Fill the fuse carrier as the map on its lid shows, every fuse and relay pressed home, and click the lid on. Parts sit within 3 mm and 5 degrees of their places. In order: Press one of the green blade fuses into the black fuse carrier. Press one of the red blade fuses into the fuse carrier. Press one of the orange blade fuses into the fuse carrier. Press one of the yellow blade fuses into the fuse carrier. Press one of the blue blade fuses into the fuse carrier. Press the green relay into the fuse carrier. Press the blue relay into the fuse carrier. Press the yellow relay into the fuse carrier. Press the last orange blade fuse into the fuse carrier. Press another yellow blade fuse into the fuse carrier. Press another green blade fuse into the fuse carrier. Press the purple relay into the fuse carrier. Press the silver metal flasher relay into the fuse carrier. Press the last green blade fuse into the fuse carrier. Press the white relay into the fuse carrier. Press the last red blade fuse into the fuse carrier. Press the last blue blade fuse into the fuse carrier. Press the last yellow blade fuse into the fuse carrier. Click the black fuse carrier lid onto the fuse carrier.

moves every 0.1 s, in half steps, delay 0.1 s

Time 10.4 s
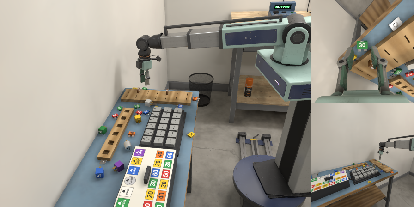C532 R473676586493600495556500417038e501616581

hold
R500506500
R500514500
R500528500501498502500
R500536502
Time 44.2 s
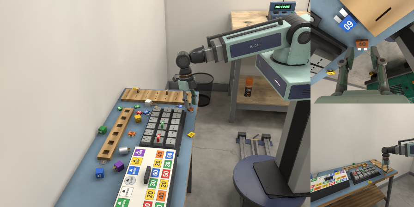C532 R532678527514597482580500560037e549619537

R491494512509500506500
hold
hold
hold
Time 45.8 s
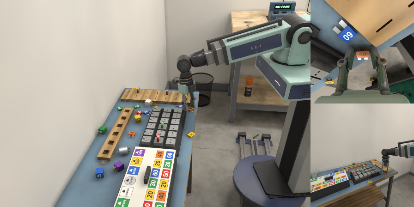C532 R531685529510599487581500559034e549622536

hold
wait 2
R500498500
R500486500499500504500
R499466496500498508500
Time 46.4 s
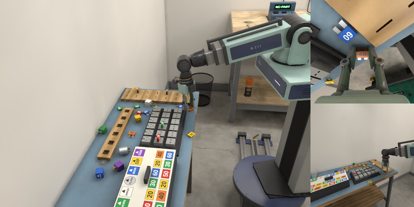C532 R531685529510599486581500559028e549622536

R494432480500494516500
R485406458501490521500
R471396423506482526500
R461402396514476528500
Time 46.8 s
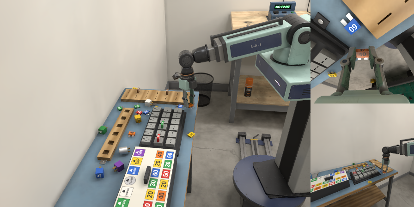C532 R530674526502599487578506562028e553612532

R454422380530476532500
R456442379545480537500
R461460386555484544500
R463472395560486549500
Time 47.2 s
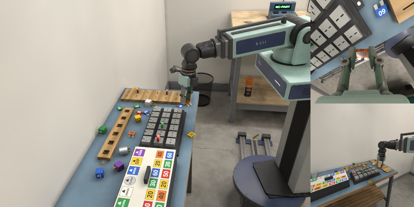C532 R524663510489599500570508571028e555604515

R467480404559486555500
R468488410556484560500
R471492415550482565500
R472496417548478567500
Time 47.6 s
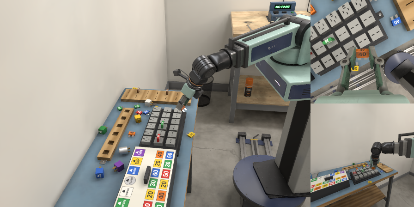C532 R518659492457584532562502579028e566609484

R474500420544474568500
R473506422539468569500
R473512424534462567500
R472518426530458565500
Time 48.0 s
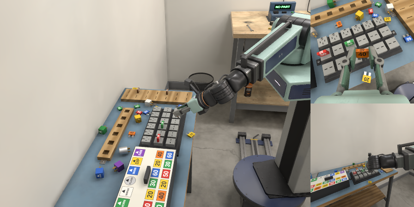C532 R514659481429557541551503586028e573620474

R475528432526456557500
R479536442520458546500
R487540458514468528500
R493538476509480514500
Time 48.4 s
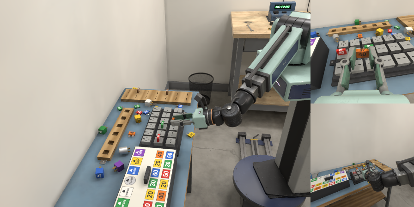C532 R510664469406522526527502596028e580642471

R496526489
R499514498504496501500
hold
hold
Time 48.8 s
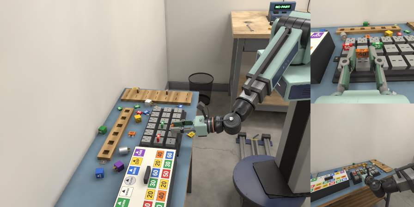C532 R509668467404517520521500598028e580646471

R500500500500500500500
hold
R500502500
R500506500
R500508500498500500500
R499510498
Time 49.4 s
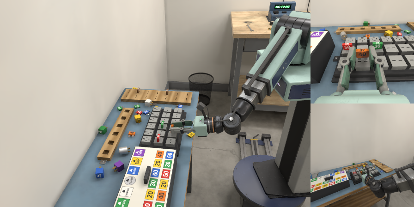C532 R509668467404517520520500598028e580647471

R500512498
R500514500
R500516500
R500518500
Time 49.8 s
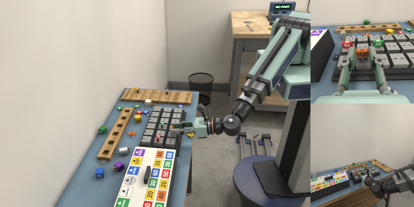C532 R509670467404518520520501598028e580648471

R500522500
R498526500499500494500
R498528500498500491500
R498532500499500487500
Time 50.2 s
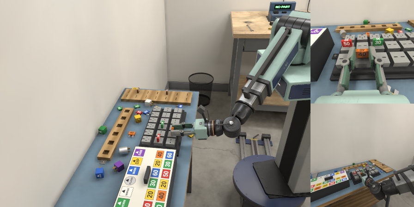C532 R509672467403516520520500598028e580650471

R499532498
hold
hold
hold
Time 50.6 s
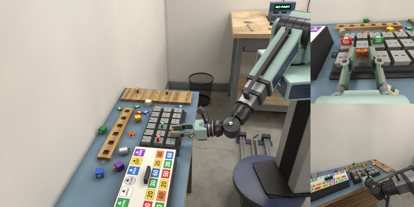C532 R509673467404517520520500598028e579651471

R498516500497500493500
R500508500499500498500
R500502500
R500498500500500500500
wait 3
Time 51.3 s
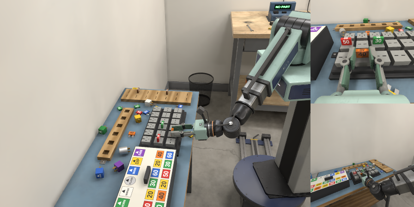C532 R509673467404517520521500598028e580650471

R500498500500500500510
R500498500500500500505
R500484500
R502466500498502500510
R515442506496514493500
R534424514490528483500
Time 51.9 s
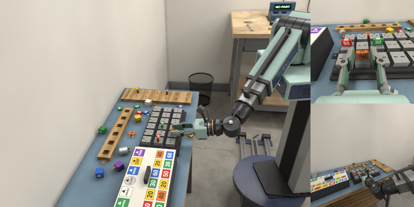C532 R509670467404518521521500598033e580646470

R557432521486544474500
R574456527481556467500
R581498529480564464500
R580532527482566465500
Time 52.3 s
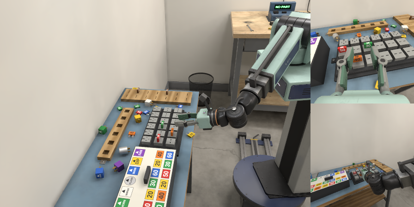C532 R518660471415533540544504590038e582631464

R566566524486558470500
R549584518491544477500
R530580511495528486500
R515564506
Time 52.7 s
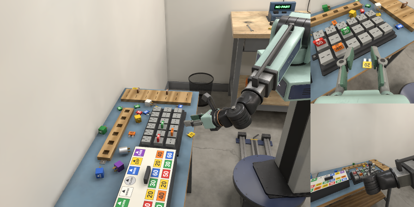C532 R527668474434548558567501574038e580632459

R506538501
R502520500
hold
hold
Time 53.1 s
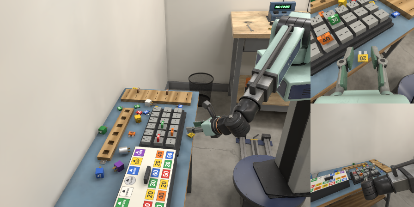C532 R529676475439550562571500570038e579638457

hold
R500506500
R500514500
R500526500
R498536500
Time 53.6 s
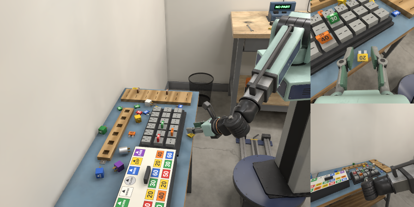C532 R530677475439550562571500570038e579639457

R498538500
R500534502
R500526502
R500516500
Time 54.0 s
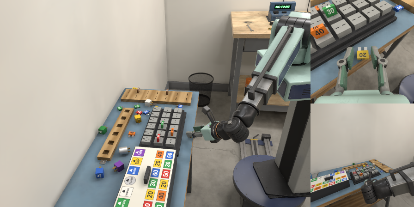C532 R529682475439550562571500570038e579643457

R500510500
R500504500498502500462
hold
hold
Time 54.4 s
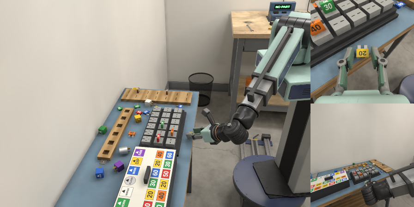C532 R529684475440550562572500570032e578645457

hold
R500498500
R500486500
R500472502495502505500
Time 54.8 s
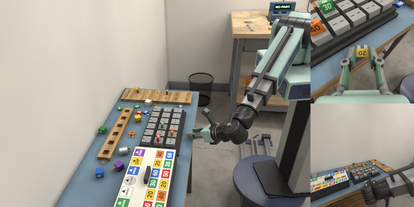C532 R529684475440551562572501569028e578645457

R494450507478510513500
R486436515458522521500
R478432526437536531500
R469440534424548536500
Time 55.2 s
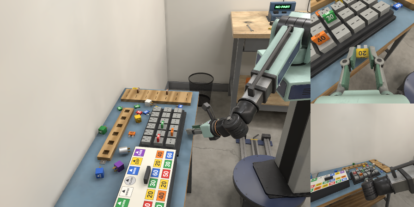C532 R528678476440553560575511566028e578638459

R466452539417558538500
R464460541415566540500
R464468541415570538500
R464474541415572538500
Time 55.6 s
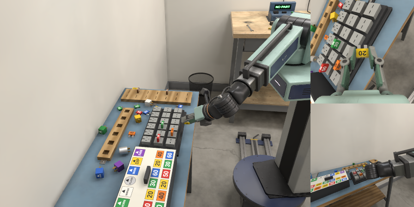C532 R523669482445566550583547529028e573625469

R464478541416574536500
R463482543418576534500
R463484543419580532500
R461488542419582530500
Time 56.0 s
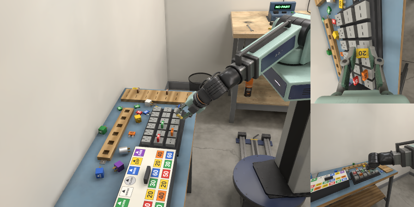C532 R517665489449578536569562462028e565615483

R461490542419584528500
R463494543422584527500
R463498543422586525500
R464502541425584522500
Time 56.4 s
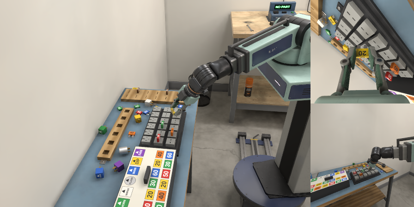C532 R511664496451584523531541414028e560612495

R467508537432578517500
R472512532443566513500
R480518522461546507500
R489522514477528503500
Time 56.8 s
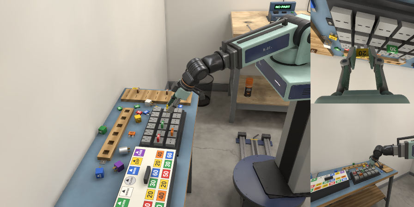C532 R505665502450586512488507401028e557612504

R495518505488514499500
hold
hold
hold
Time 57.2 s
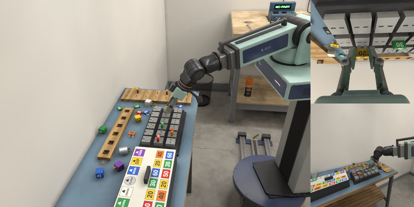C532 R504668503451587510480500402028e556614505

hold
R500504500
R500506500502500500500
R500510500
R500512500
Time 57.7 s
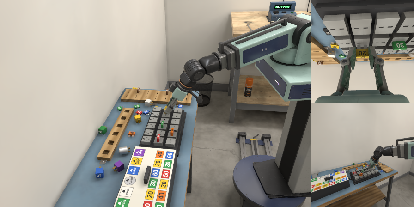C532 R504668503451587510479500402028e556614504

R502512500
R502514500
R500516500
R500520500
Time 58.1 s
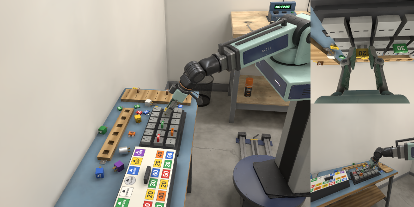C532 R504670503450586510479500402028e556616504

R500526500499500498500
R500530500499500494500
R500532500498500491500
R500536500498500489500
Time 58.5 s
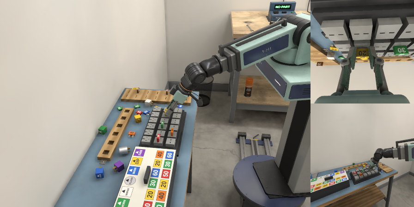C532 R505672503450586510480500402028e556617504

R500534500
hold
R498502500500500500500
hold
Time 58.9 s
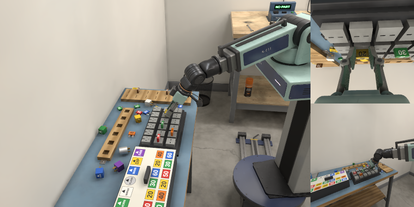C532 R505673503451586510480500402028e556618505

hold
hold
hold
R498502500500500500500
R498506500
